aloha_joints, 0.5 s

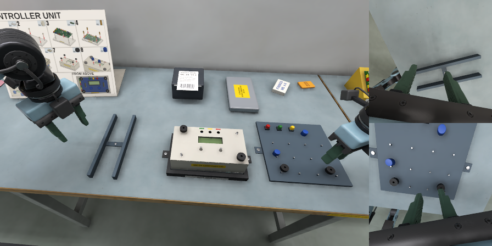R joints 114 69 -91 113 87 -86 23, 454 -358 886, 0 0 -100, 37 -93 0, 32. L joints 134 61 -109 111 -85 83 -70, 471 319 917, -1 0 -100, 87 -48 -1, 55. Torso joints 393. Base. Head 4 50. Camera 196 5 1292, 64 5 -77, 7 -100 0
[2.330, 1.059, -1.908, 1.939, -1.475, 1.442, -1.225, 0.50, 1.992, 1.204, -1.584, 1.978, 1.520, -1.506, 0.398, 0.29, 0.393, 0.000, 0.000, 0.000, 0.071, 0.871]

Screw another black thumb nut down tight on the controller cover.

[2.330, 1.058, -1.908, 1.939, -1.476, 1.442, -1.224, 0.50, 1.939, 1.258, -1.599, 1.948, 1.488, -1.448, 0.150, 0.29, 0.393, 0.000, 0.000, 0.000, 0.070, 0.871]
